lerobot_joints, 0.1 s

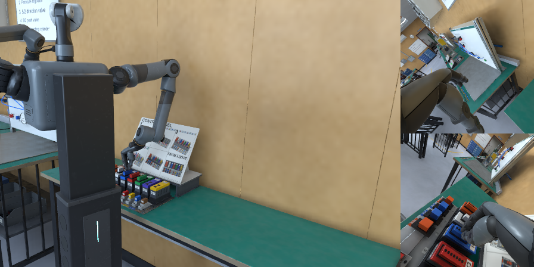R joints -33 106 -61 126 -79 -40 149, 143 -326 127, -2 1 -100, 98 19 -2, 0, tips 17 41 123, 24 52 125, 6 49 124, -13 40 62. L joints 107 40 -75 76 -102 81 -120, 606 -51 551, 0 0 -100, -100 0 0, 96, tips 17 13 122, 29 -106 123, 6 -107 125, -18 -107 121. Torso joints 814. Base. Camera -1183 474 694, 69 -68 -24, -69 -72 4
{"right_j1.pos": -33.4, "right_j2.pos": 106.2, "right_j3.pos": -61.2, "right_j4.pos": 126.1, "right_j5.pos": -78.8, "right_j6.pos": -40.1, "right_j7.pos": 148.6, "right_grip.pos": 0, "right_thumb_x.pos": 16.7, "right_thumb_y.pos": 40.9, "right_thumb_z.pos": 123.0, "right_index_x.pos": 23.9, "right_index_y.pos": 52.0, "right_index_z.pos": 125.2, "right_middle_x.pos": 5.6, "right_middle_y.pos": 49.1, "right_middle_z.pos": 123.9, "right_ring_x.pos": -13.2, "right_ring_y.pos": 40.2, "right_ring_z.pos": 61.6, "left_j1.pos": 106.7, "left_j2.pos": 40.3, "left_j3.pos": -75.0, "left_j4.pos": 76.1, "left_j5.pos": -101.8, "left_j6.pos": 80.6, "left_j7.pos": -119.8, "left_grip.pos": 100, "left_thumb_x.pos": 16.9, "left_thumb_y.pos": 12.6, "left_thumb_z.pos": 122.0, "left_index_x.pos": 29.1, "left_index_y.pos": -106.0, "left_index_z.pos": 123.5, "left_middle_x.pos": 5.6, "left_middle_y.pos": -106.9, "left_middle_z.pos": 124.6, "left_ring_x.pos": -18.0, "left_ring_y.pos": -107.0, "left_ring_z.pos": 121.0, "t1.pos": 813.8, "forward.pos": 0.0, "left.pos": 0.0, "turn_left.pos": 0.0}

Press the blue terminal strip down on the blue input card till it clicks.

{"right_j1.pos": -33.1, "right_j2.pos": 103.8, "right_j3.pos": -61.2, "right_j4.pos": 124.4, "right_j5.pos": -78.8, "right_j6.pos": -39.1, "right_j7.pos": 147.9, "right_grip.pos": 0, "right_thumb_x.pos": 16.9, "right_thumb_y.pos": 42.0, "right_thumb_z.pos": 122.0, "right_index_x.pos": 23.8, "right_index_y.pos": 50.2, "right_index_z.pos": 124.3, "right_middle_x.pos": 5.6, "right_middle_y.pos": 49.3, "right_middle_z.pos": 123.7, "right_ring_x.pos": -13.2, "right_ring_y.pos": 40.1, "right_ring_z.pos": 60.5, "left_j1.pos": 106.7, "left_j2.pos": 40.2, "left_j3.pos": -75.0, "left_j4.pos": 76.0, "left_j5.pos": -101.8, "left_j6.pos": 80.6, "left_j7.pos": -119.9, "left_grip.pos": 100, "left_thumb_x.pos": 16.8, "left_thumb_y.pos": 12.6, "left_thumb_z.pos": 122.0, "left_index_x.pos": 29.1, "left_index_y.pos": -106.0, "left_index_z.pos": 123.5, "left_middle_x.pos": 5.6, "left_middle_y.pos": -106.9, "left_middle_z.pos": 124.6, "left_ring_x.pos": -18.0, "left_ring_y.pos": -107.0, "left_ring_z.pos": 121.0, "t1.pos": 813.9, "forward.pos": 0.0, "left.pos": 0.0, "turn_left.pos": 0.0}
